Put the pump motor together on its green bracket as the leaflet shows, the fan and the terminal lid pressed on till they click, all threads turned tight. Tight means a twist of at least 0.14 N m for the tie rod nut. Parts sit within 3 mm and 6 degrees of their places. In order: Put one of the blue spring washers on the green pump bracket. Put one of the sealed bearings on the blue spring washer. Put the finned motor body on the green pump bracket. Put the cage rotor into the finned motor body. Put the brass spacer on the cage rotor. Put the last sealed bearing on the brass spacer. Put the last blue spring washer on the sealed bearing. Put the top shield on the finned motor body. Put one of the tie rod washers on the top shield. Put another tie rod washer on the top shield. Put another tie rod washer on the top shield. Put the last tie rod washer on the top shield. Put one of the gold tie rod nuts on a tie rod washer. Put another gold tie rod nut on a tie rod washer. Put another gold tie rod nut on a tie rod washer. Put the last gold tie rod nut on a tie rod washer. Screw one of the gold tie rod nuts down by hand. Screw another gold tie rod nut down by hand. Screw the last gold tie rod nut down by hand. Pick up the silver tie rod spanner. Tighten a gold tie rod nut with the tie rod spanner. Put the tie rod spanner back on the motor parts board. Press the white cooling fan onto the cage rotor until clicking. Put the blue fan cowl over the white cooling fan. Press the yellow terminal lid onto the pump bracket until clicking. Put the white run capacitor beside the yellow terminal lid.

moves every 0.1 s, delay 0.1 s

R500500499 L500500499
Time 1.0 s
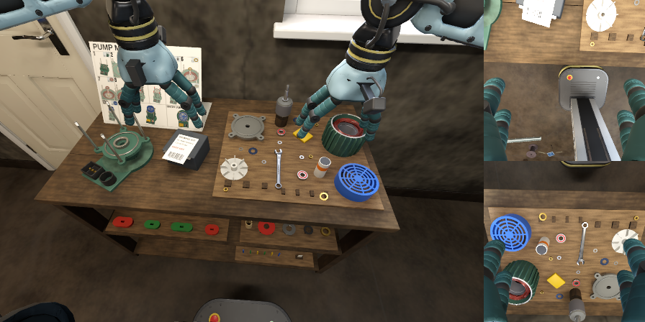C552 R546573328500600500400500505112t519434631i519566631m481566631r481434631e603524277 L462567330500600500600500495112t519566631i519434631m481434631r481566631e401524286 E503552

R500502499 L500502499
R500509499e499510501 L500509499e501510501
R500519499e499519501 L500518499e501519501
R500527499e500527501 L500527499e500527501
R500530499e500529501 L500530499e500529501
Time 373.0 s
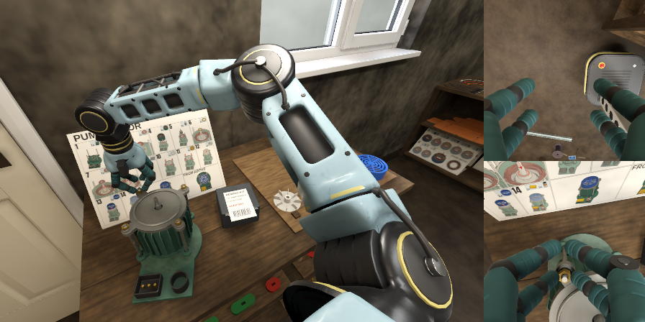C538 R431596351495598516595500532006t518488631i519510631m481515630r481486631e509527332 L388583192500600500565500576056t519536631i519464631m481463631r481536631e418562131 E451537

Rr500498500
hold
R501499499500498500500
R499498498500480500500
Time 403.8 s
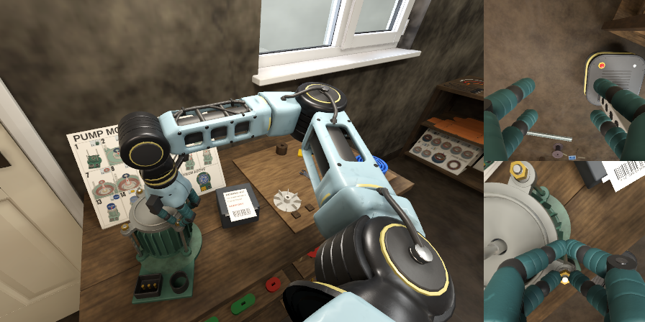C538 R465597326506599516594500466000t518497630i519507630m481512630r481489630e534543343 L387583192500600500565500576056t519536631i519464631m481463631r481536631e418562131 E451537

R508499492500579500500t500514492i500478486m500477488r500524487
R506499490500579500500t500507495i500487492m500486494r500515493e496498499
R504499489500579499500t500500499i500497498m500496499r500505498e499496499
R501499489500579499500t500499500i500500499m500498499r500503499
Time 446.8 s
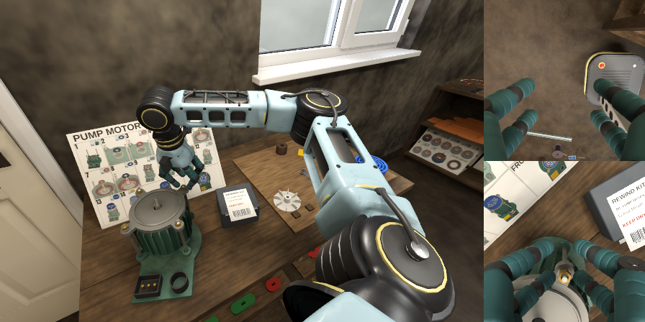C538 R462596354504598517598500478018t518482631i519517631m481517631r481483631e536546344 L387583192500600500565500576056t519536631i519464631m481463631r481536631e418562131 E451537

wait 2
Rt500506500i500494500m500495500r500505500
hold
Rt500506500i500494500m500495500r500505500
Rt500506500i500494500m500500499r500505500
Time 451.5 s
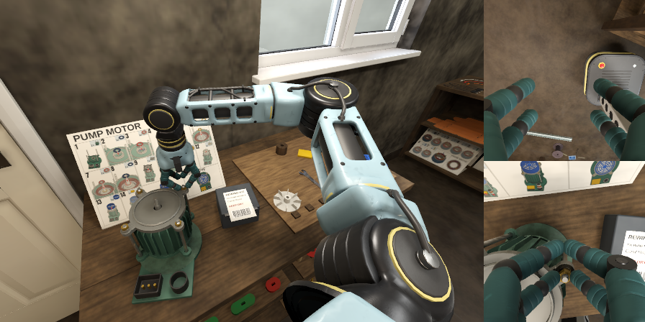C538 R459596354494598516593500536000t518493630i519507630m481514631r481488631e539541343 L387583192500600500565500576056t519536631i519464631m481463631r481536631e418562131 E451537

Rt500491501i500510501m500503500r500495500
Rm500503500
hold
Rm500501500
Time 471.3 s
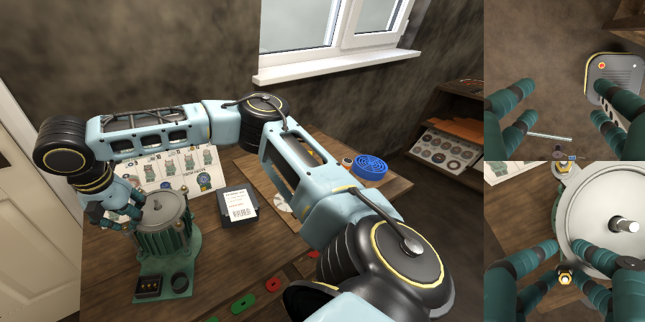C538 R435596323498598517599500511011t518487631i519514631m481515632r481486632e509546339 L387584192500600500565500576056t519536631i519464631m481463631r481536631e418562131 E451537

Rt500506500i500495500m500500499r500501499
Rt500506500i500494500
R502500500500504500500i500494500
R505500500500524500500t500502499i500496498m500495499r500506498
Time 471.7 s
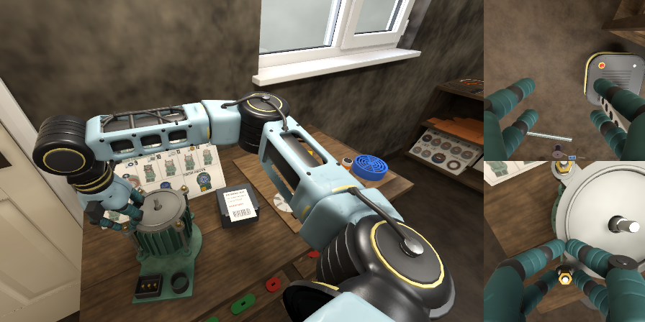C538 R435596323498598517599500511000t518494631i519509631m481516631r481486632e509546339 L387584192500600500565500576056t519536631i519464631m481463631r481536631e418562131 E451537

R508500499500547500500t500502498i500496497m500494498r500507498e492498496
R510500497500566500500r500507498e491496495
R511499496500575500500
R510499494500578500500
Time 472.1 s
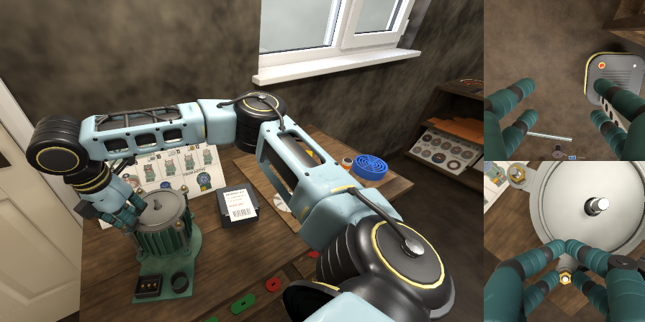C538 R437596323505598517596500472000t518494631i519507631m481514631r481488631e507545338 L388583192500600500565500576056t519536631i519464631m481463631r481536631e418562131 E451537

R509499493500579500500
R507500491500579500500e495501498
R505500490500579500500e497500499
R503499490500579500500e502500501
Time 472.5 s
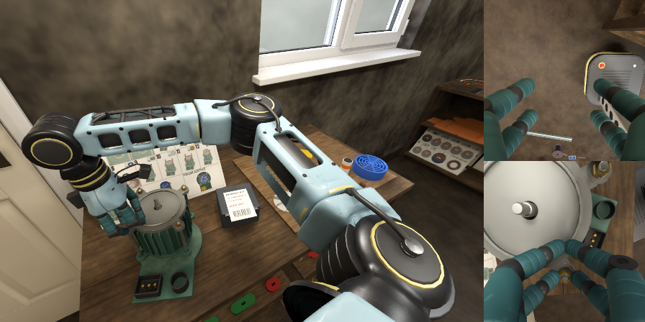C538 R440596320516599506531500405000t518494631i519507630m481514630r481488631e505546337 L388583192500600500565500576056t519536631i519464631m481463631r481536631e418562130 E451537

R500499489500580500500e504501502
R498499490500580500500e506501503
R496500491499580500500e509500504
R494500493499579500500e510499504
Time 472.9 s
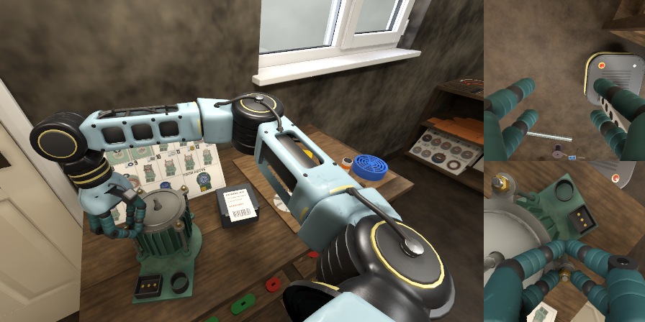C538 R440597316514599492447501415000t518494631i519507630m481514630r481488631e506546337 L388584192500600500565500576056t519536631i519464631m481463631r481536631e418562130 E451537

R492500494499579500500e511497504
R491500496499579500500
R491500498499580501500
R491500501499580501500
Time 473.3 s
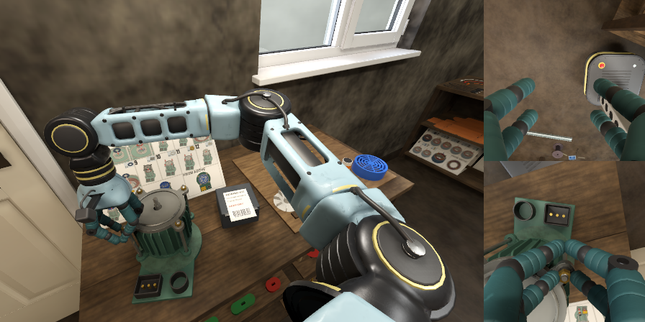C538 R436596314503599484401501485000t518494631i519507630m481513630r481488631e509545339 L387583192500600500565500576056t519536631i519464631m481463631r481536631e418562131 E451537

R491500503500580501500e512493503
R492500505499579501500e509489501
R493499507500579501500
R495499509500579501500m500497499
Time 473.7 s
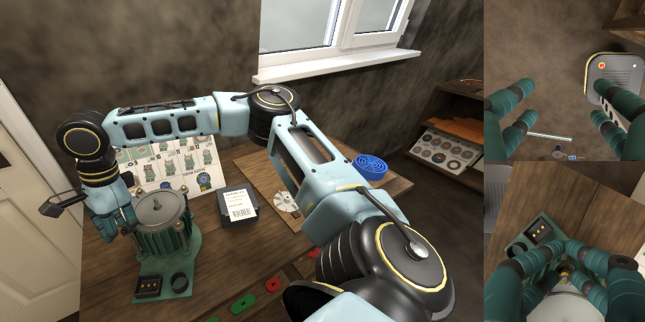C538 R433597315489599488425500567000t518494631i519507630m481513630r481488631e513543340 L387584192500600500565500576056t519536631i519464631m481463631r481536631e418562131 E451537

R497499510500580501500
R499499511500580501500e500486496
R501500511500579501500e496484494
R503500510500579501500e494484493
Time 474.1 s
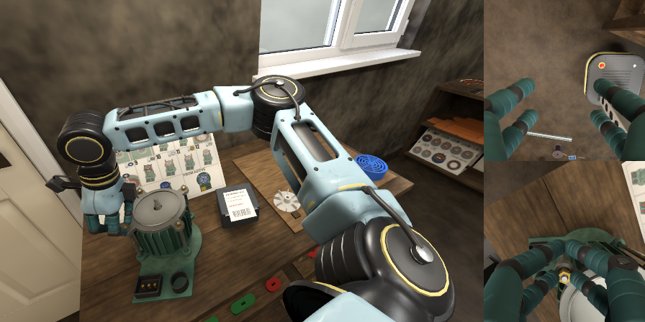C538 R432597319483599501503500600000t518494631i519507630m481513630r481487632e515539339 L387583192500600500565500576056t519536631i519464631m481463631r481536631e418562131 E451537

R505499509500575501500e491485492
R505499507501556501500e493492495
Re495496497
hold
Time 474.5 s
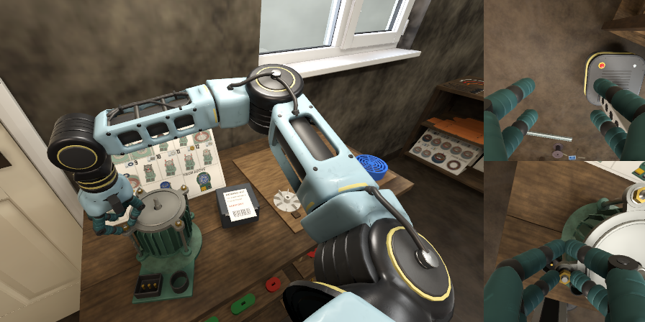C538 R433597322488598512570500571000t518494631i519507630m481513630r481488631e513535337 L387583192500600500565500576056t519536631i519464631m481463631r481536631e418562131 E451537

hold
hold
hold
R501500501500500500500
Rt500499499i500500499m500498499r500504498
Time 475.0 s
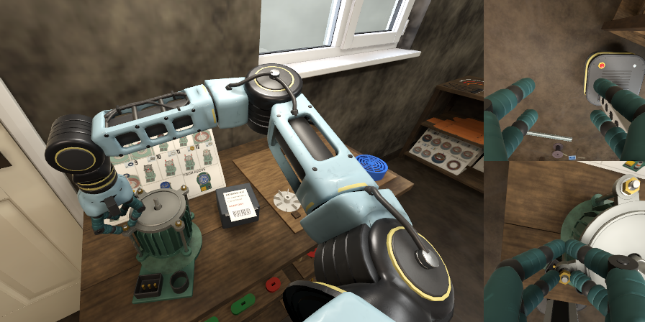C538 R433597322489598514575500566000t518494631i519507630m481513630r481488632e512534337 L387584192500600500565500576056t519536631i519464631m481463631r481536631e418562131 E451537

R501499501t500493500i500505500m500501500r500499499
Rt500490501i500509501m500503501r500496500
Rt500491501m500503501r500496500
Rr500496500
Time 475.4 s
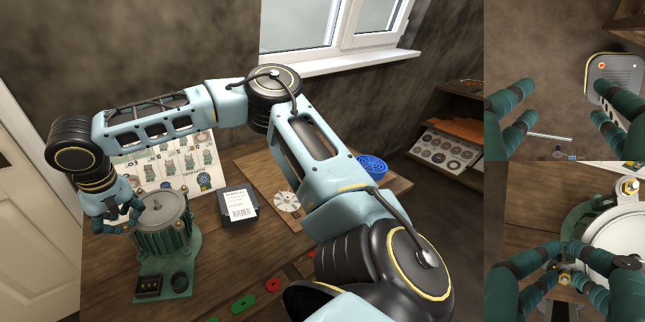C538 R433597322489598514575500566007t518488631i519511630m481515631r481486631e512534337 L387584192500600500565500576056t519536631i519464631m481463631r481536631e418562131 E451537

Ri500503500r500498500
hold
R501500499500496500500
R500498497500476500500
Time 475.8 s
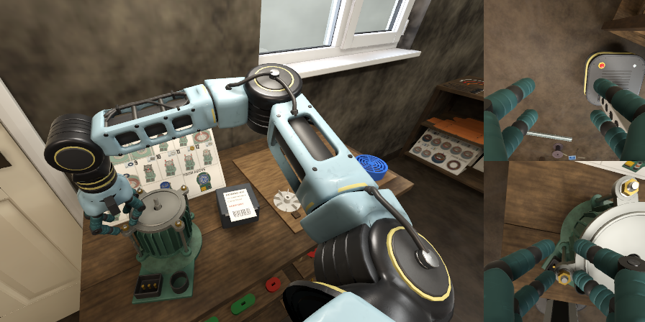C538 R433596322489598514575500566018t518483631i519517631m481516631r481483631e512534337 L387584192500600500565500576056t519536631i519464631m481463631r481536631e418562131 E451537

R498496494500452500500e507505504
R498496492499434500500e508510506
R499498491500425500500e507512506
R500499490499422500500e505514506
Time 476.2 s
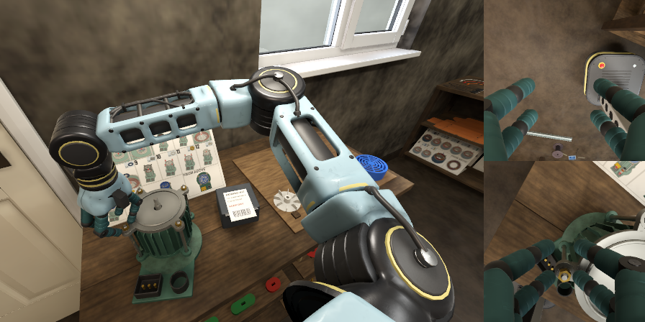C538 R432596320484599506534499594018t518483631i519517631m481517631r481483631e514536338 L387583192500600500565500576056t519536631i519464631m481463631r481536631e418562131 E451537

R502500490500421500500e501513504
R504500490499421500500
R506499491499420501500
R508500492499420500500
